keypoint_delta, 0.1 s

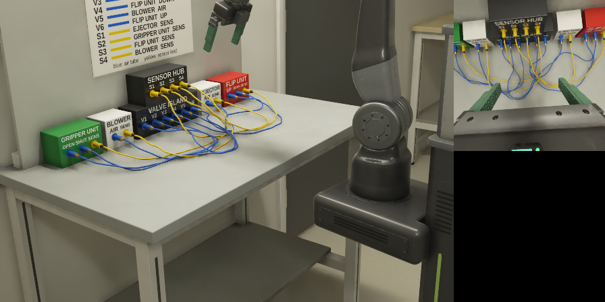R -24 311 1709, -31 91 26, 63 0 78, 110. Base. Camera 589, -1 35 94, 100 4 0

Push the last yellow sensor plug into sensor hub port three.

done
